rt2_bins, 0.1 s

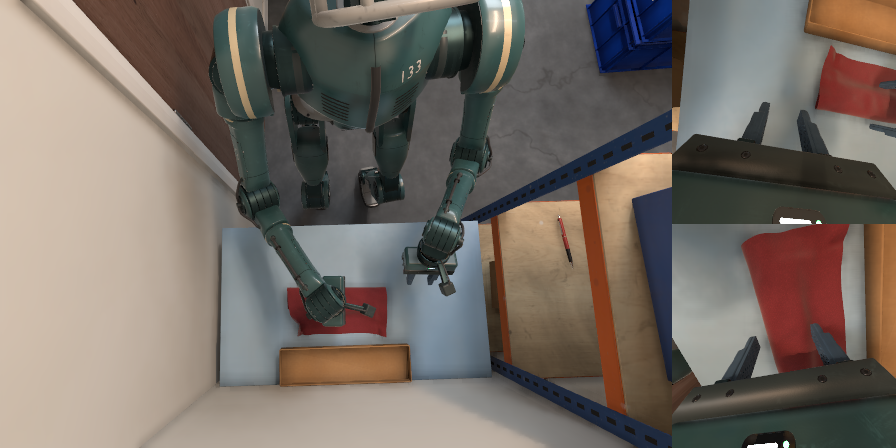R 486 -92 41, 1 17 -98, 99 -11 -1, 72. L 462 104 94, 40 -6 -91, -14 -99 1, 40. Base. Camera 452 -107 1032, -16 3 -99, 12 99 1

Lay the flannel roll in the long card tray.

0 128 128 123 128 128 128 88 128 128 128 128 128 128 163 128 128 128
